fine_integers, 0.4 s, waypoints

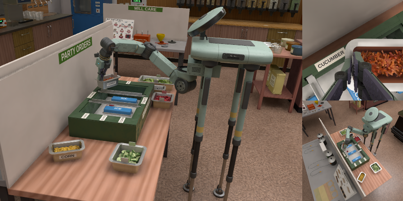R 778 98 233, 29 -21 -93, -53 -85 2, 2. Base. Camera 219 1741 829, 12 -91 -40, -99 -15 5
77839,9795,23276,28600,-8122,5205,222,0,0,0

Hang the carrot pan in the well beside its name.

76152,25579,23320,30025,-3380,5397,0,-3,24,1
